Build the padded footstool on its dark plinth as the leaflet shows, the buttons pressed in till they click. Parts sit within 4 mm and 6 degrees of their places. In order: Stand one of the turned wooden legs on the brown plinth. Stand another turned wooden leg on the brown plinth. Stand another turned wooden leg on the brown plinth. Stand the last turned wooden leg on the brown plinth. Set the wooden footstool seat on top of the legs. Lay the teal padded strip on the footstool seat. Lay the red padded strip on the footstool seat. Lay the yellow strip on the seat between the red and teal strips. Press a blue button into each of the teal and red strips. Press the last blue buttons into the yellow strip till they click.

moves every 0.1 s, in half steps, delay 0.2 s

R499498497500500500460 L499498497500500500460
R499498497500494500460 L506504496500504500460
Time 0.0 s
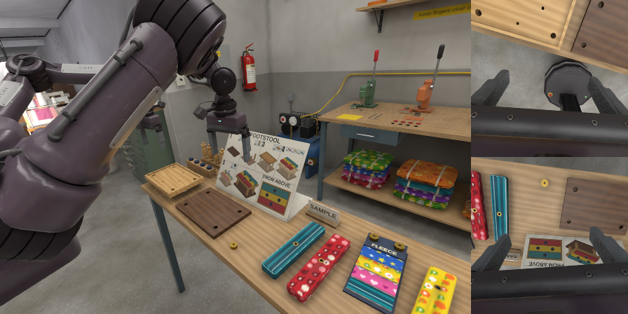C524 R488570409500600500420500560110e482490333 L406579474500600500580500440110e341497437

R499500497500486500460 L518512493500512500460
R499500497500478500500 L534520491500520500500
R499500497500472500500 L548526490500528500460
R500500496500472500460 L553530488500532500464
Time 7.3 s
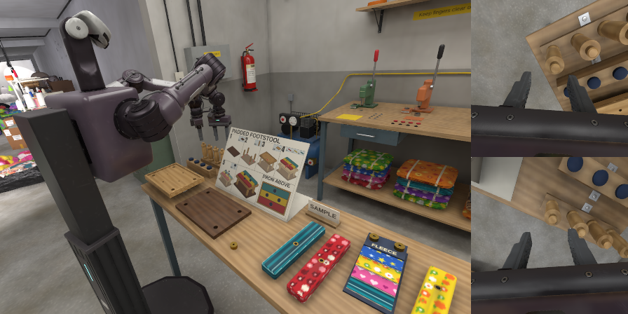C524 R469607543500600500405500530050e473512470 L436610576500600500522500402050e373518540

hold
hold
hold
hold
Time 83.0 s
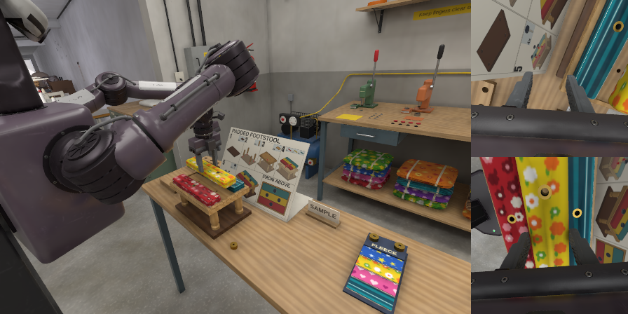C524 R462596447497600503575500566054e494507379 L466599490516598490447500415046e389516456

hold
hold
hold
hold
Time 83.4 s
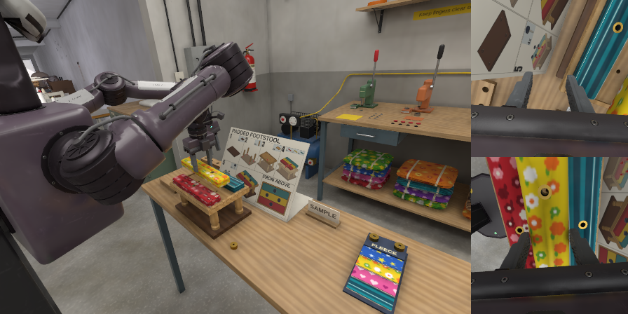C524 R458596448497600504575500566054e492507381 L466599490517598490447500415046e388516457

hold
R500498496 L495500496
R500498496
hold
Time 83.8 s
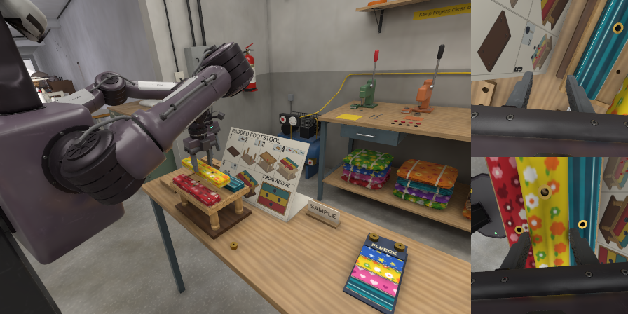C524 R458596448497600504575500566054e493507381 L466599490517598490447500415046e388516457

hold
R499510497
R501520498500498500500
R501524498
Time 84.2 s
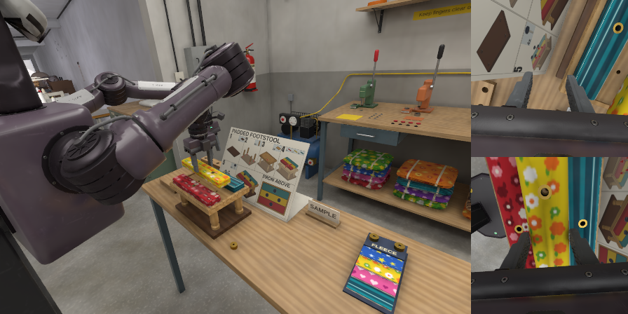C524 R458597448497600504575500566054e493507381 L466599489517598490447500415046e388516457

R500522500
R499522497
R497520497
R497512497e495502507
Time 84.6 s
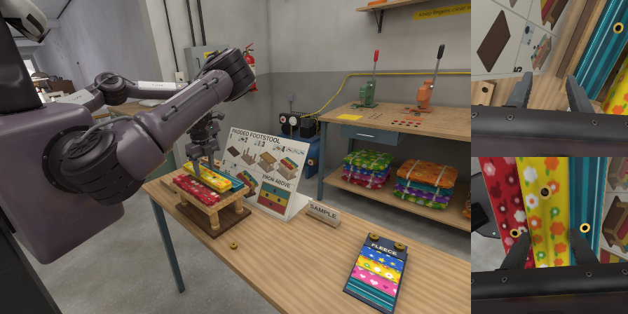C524 R459602448496600504575500567054e493510382 L466599490517598490447500415046e388516457

hold
hold
R498504499
R500510500
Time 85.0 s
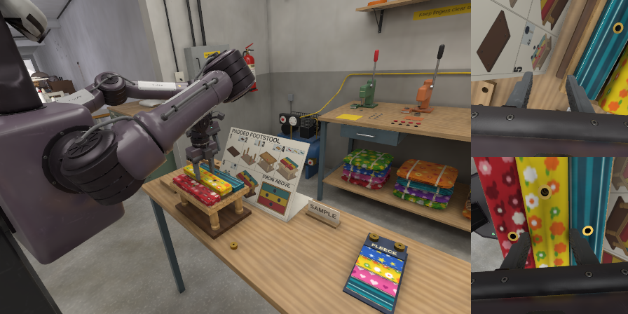C524 R459605448497600504575500567054e493510383 L466599489517598490447500415046e388516457

R501512498
R500512496
R501506492
R504500491
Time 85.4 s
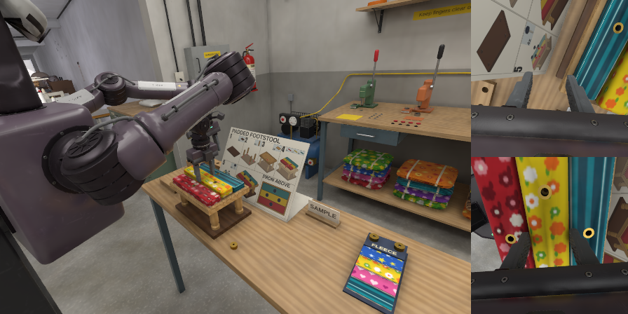C524 R459607448496600504575500567054e493511383 L466599490517598490447500415046e388516457

hold
hold
hold
R500500496501500498511
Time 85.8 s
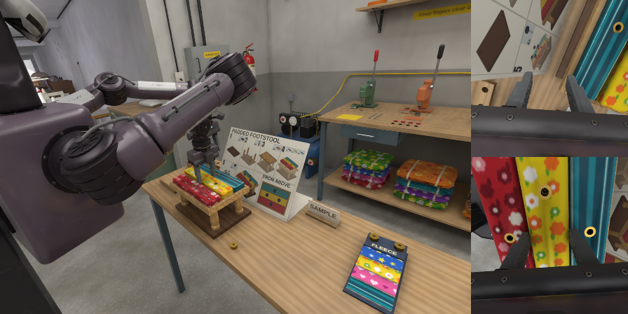C524 R459608447496600504575500567054e494512382 L466599490517598490447500415046e388516457

hold
hold
hold
hold
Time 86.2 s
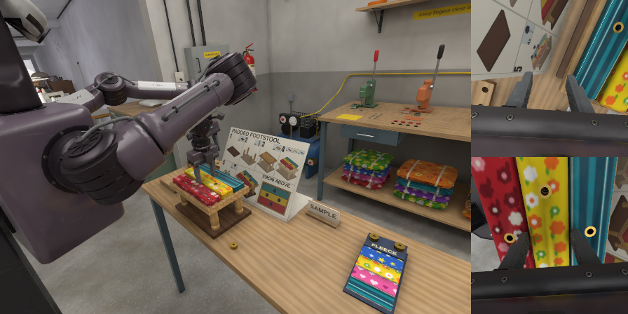C524 R459608447497600504575499566064e494512382 L466599490517598490447500415046e388516457

hold
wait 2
R498476499
R499452497500504500480
R499446497498518499500
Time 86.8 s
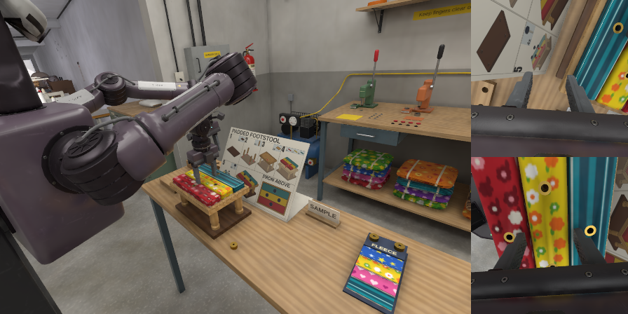C524 R460607447497600504575500567065e494511382 L466599490517598490447500415046e388516457

R499454497497536501500
R498472499496560500500e488484503
R498490499496578498500e485490511
R499498497496584498500e485490511
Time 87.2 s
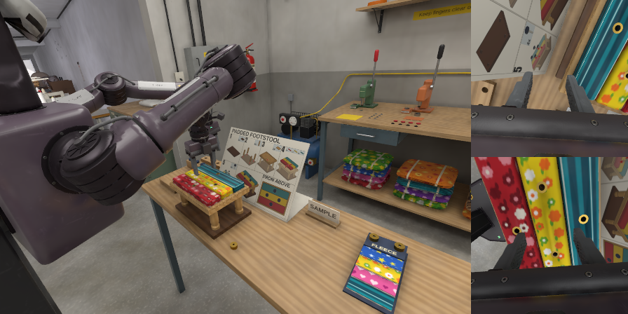C524 R460598447497600504583500555060e494508380 L466599489517598490447500415046e388516457

R499498497496584498500
R499498497496572498500e491502511
R498500495496554498500e485492509
R499498497498530499500
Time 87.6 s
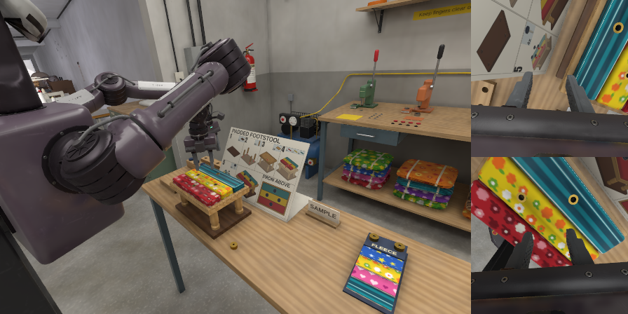C524 R460596447500600502600500497045e491506381 L466599490517598490447500415046e388516457

hold
hold
hold
B502501501
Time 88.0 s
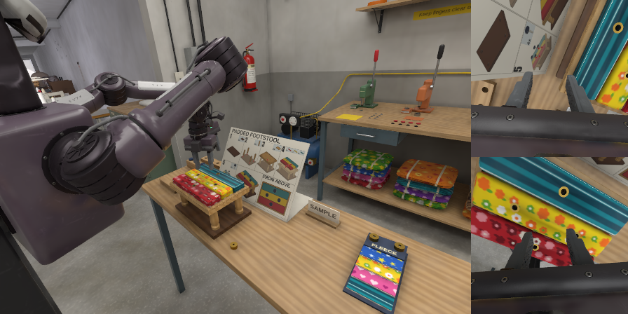C524 R460596447500600500596500471045e490504382 L466599489517598490447500415046e388516457

R499500497 B507506506
B515512512
B523518518
B529523523
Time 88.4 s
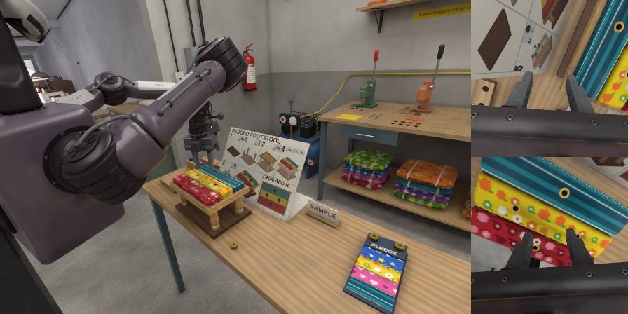C524 R459596448500600500596500472045e489504384 L465598491517598490448500415046e387516458

B534528527
B538531530
B540533531
L495496496500500500500 B540533532
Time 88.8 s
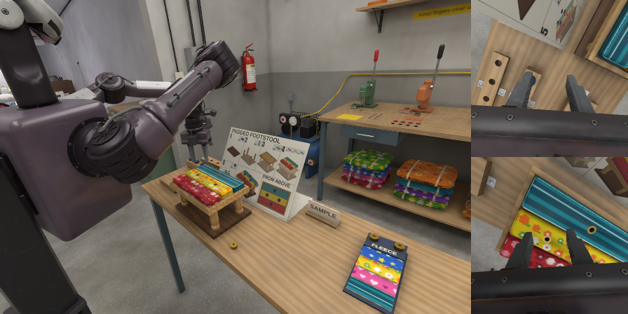C524 R451597470500600500598500479045e485505407 L454599512517598491454500411046e379517474

B539532531
B537530530
B533527527
B528523522
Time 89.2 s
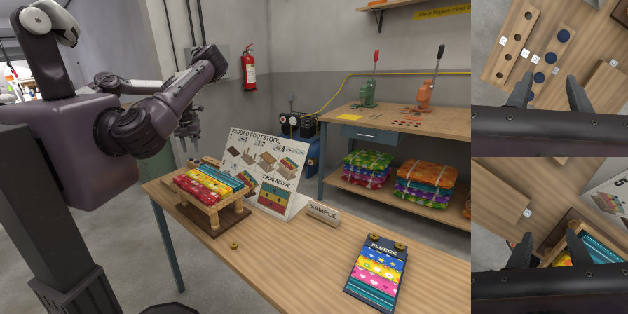C524 R436597498500600500599500488045e477504439 L435599541518598493463500407046e364516495

B522518517
L500496489 B515512512
B506505506
hold
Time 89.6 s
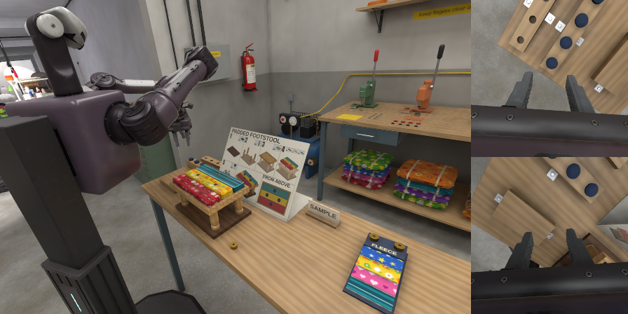C524 R422597520501600500600499496045e467504464 L418599563519598494470500405046e350516512

hold
hold
hold
hold
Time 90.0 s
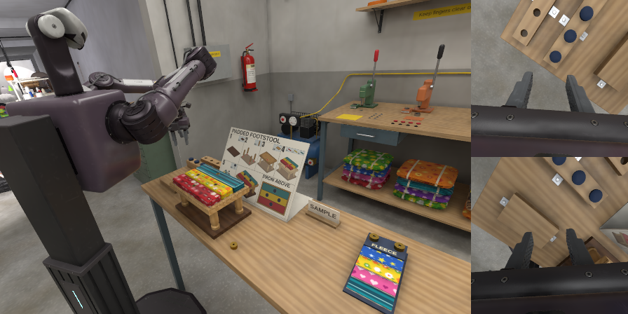C524 R422596520500600500600500496045e467504465 L417598562519598494470500404046e350516512

hold
hold
hold
hold
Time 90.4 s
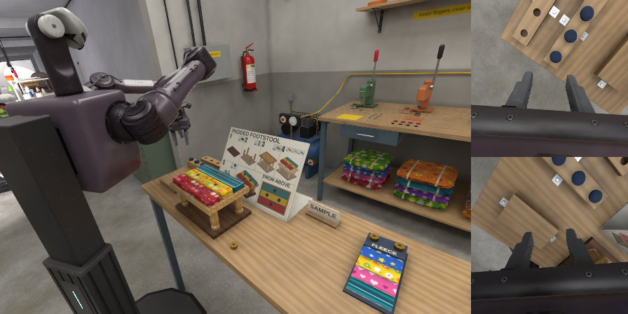C524 R422597521500600500600500496045e467505465 L417599563519598494470500404046e350517511

R514520508 L502524490
R527542523 L506552487
R537556531 L509572484
R542562533 L511580481
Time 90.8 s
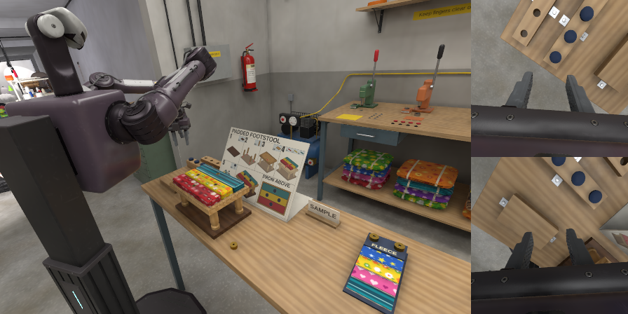C524 R423598521500600500600500496045e467505465 L417601562519598494471500404046e350517512

R545566532 L509582478500502500500
R543566532 L507576479
R541564531502502501500 L504564486
R538562529 L499554493
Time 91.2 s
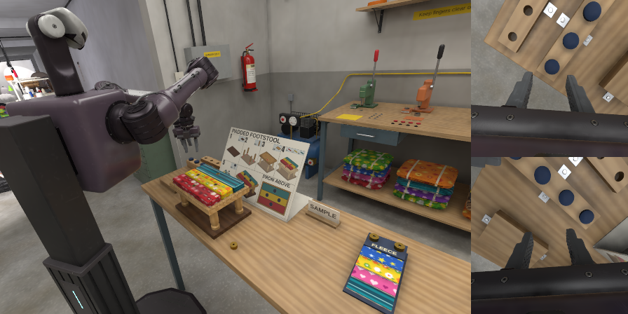C524 R433614530500600499600500496045e467516470 L420620559518598494470499405046e352529514

R524556519 L498544495
R509550508 L497536497
R502544501 L497520497
R499536497e494536508
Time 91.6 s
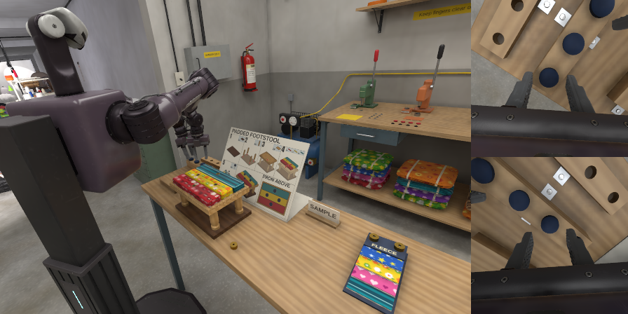C524 R440626535499600500600501495045e466523473 L421631558518598494470500405046e353535513

R499520497e498530506
hold
R499498497
hold
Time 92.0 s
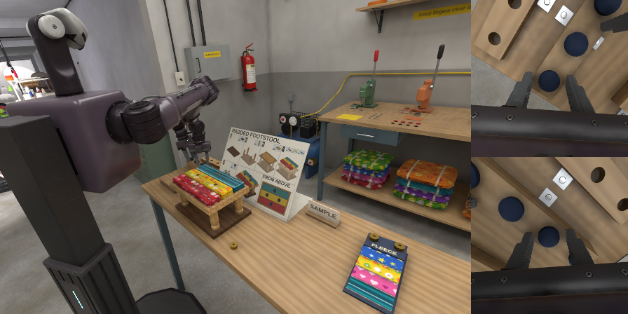C524 R440634535499600500600500495045e466529474 L421634558519598494470500405046e354537513

hold
hold
R499498497500500500470 L497498497500500500469
hold
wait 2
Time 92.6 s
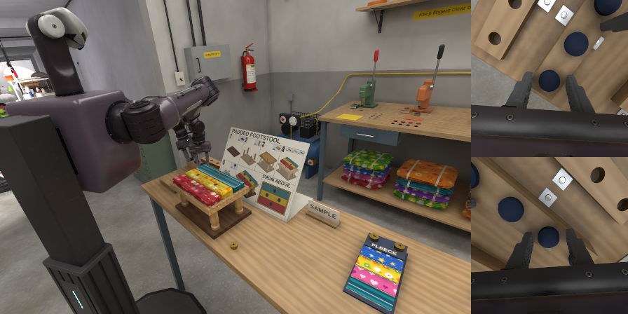C524 R440634535499600500600501495045e466529474 L421634558519598494470500405046e354537513

hold
hold
hold
hold
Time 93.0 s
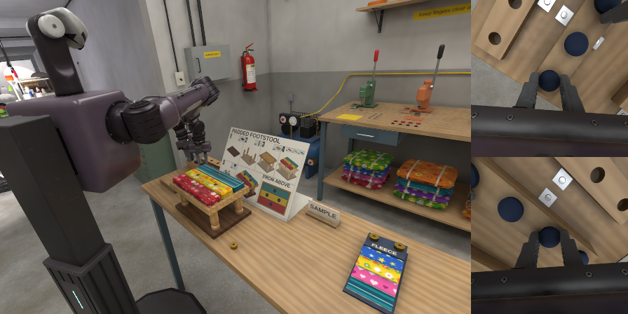C524 R440634535499600500600501495028e466529474 L421634558519598494470500405029e354537513

R499488497 L497488497
R499470497 L497468497
R499452497 L497446497
R497442497 L496428494
R499430491500502500500 L492424477500498500500e480448502
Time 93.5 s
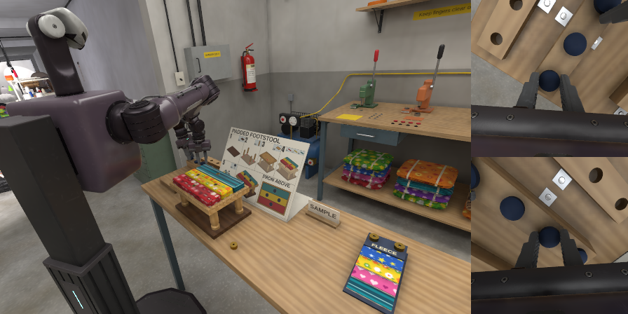C524 R440631536499600500600501495028e467527473 L421631558519598494470500405029e353535513

R504416480500504500500 L489428450500496500500
R510414465498510499500 L486442422500494500500
R515420450498516499500 L484458406500494500500
R518424442500518500500 L482468399498494499500
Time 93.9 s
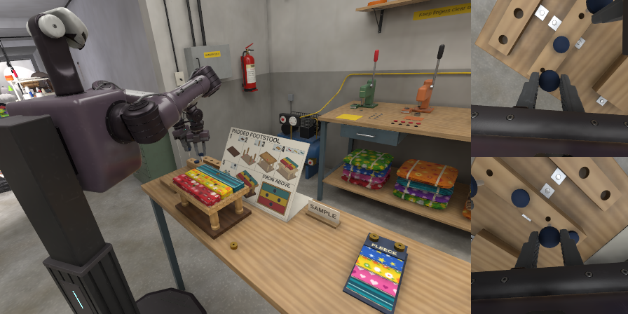C524 R441616534500600501600501494028e470519469 L420615553519598495471500404029e346523515

R519426441500518500500e534458451 L483470397498492499500e458480502
R521428441498518499500e521448450 L485470398500492500500
R519430441498518499500e518450449 L483470397499494502500
R516436448498516499500e512454451 L485468398497494501500
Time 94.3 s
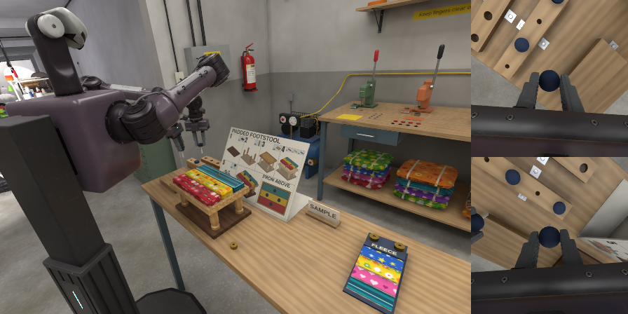C524 R445599523500600501598500481028e479509458 L416607532520598496477501403029e333517516

R514450458498512499500e506464461 L492466401498492499500
R507468473500508500500e503480477 L506464405500492500500
R503486488 L522462407499492502500
L541460415499492502500
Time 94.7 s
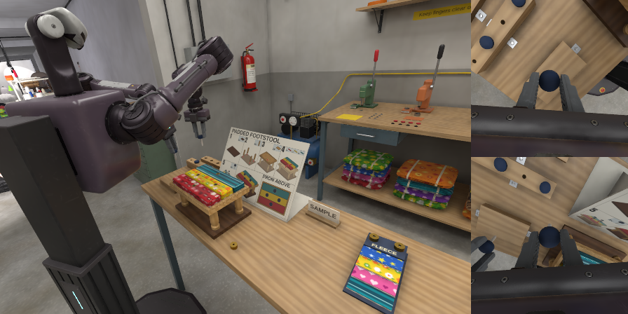C524 R449585511500600500595500470028e483499447 L414600509520598497482501402029e328513515

L555456421498492499500
L560454426498494499500
R496498498 L561456428500494500500e572474468
L555460437501494498500
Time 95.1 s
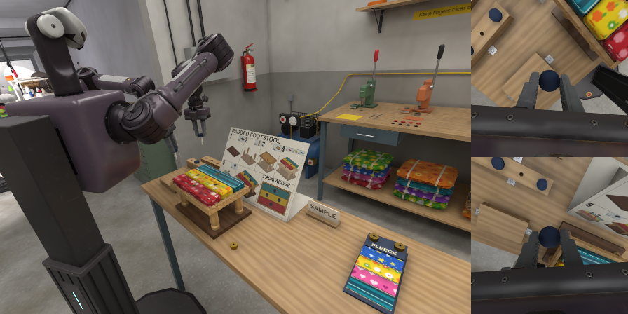C524 R450584510500600500595500468028e483498445 L422591491520598498489500401029e339509512

L544466449501494498500
L527478468e530480476
L507490488e510484487
hold
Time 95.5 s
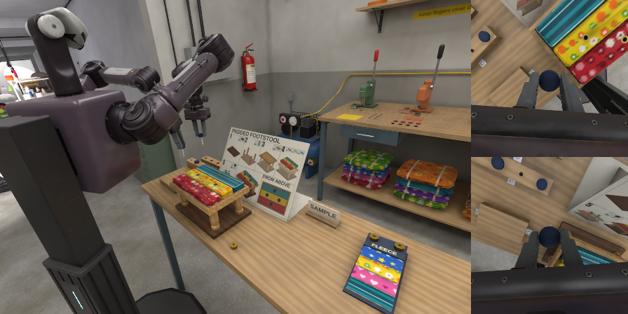C524 R450584510500600501595500468028e483498445 L435583477520598499493501400029e353504505

L496500500
hold
hold
L499498497
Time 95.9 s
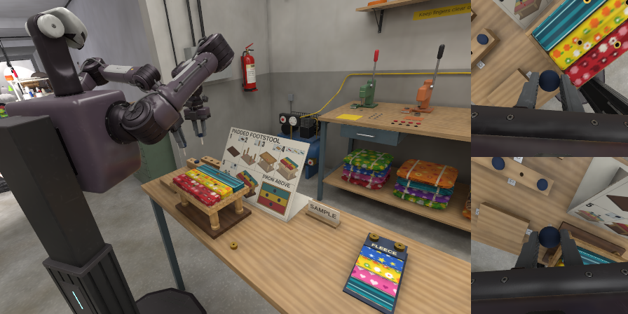C524 R449584510500600500595500468028e483498445 L436582476520598499494500400029e354502504

L498498499
hold
hold
B498499495
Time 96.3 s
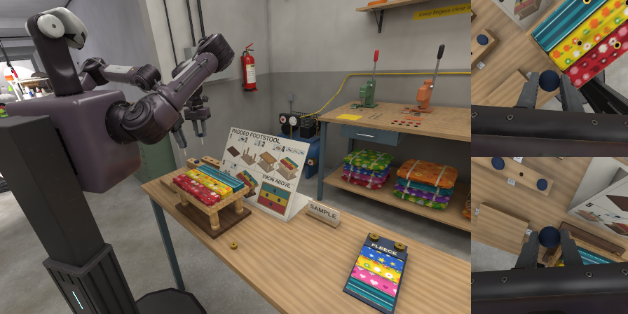C524 R450584510500600501595500468028e483498445 L436582475520598499494500400029e354502503

B491497482
L500498496 B482495464
B474492449
B470491441
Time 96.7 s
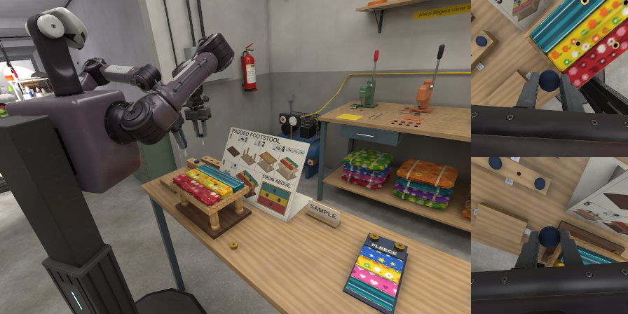C524 R451584508500600500594500466028e484498441 L437582474520598498491500400029e356502502

B470491442
B474493450
B482495464
B491498482
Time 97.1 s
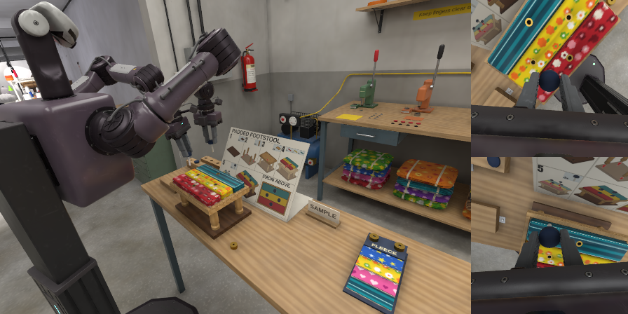C524 R466583478500600501587500451028e487498409 L447582447519598496475501403029e372502491

hold
hold
hold
R499496491500500500500
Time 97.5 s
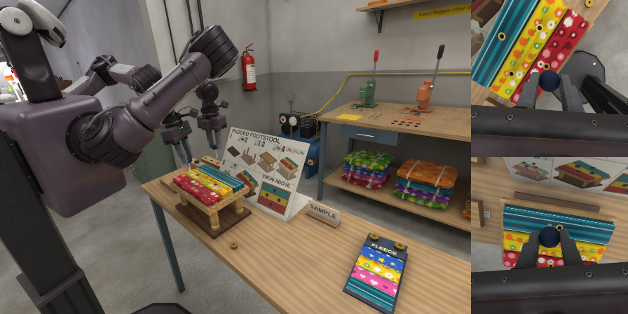C524 R470584467500600501583500445028e485498397 L448582437519598494468501405029e376502486

hold
hold
hold
hold
